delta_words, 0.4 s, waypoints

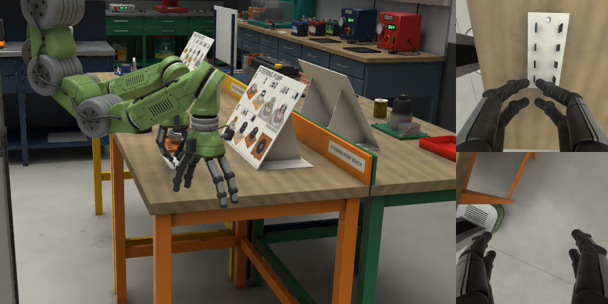R -41 484 1333, 1 100 0, 74 -1 -67, 126, tips 18 -74 147, 18 74 147, -18 74 147, -18 -74 147. L -151 536 1799, 0 100 -1, 96 0 28, 8, tips 18 12 147, 18 -12 147, -18 -12 146, -18 12 147. Base. Camera 589, 1 28 96, 100 -2 0

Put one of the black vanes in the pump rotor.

L right 6 down 24 near 2 tipaway 1 open 1t500500500i500500500m500500500r500500500 B500500500
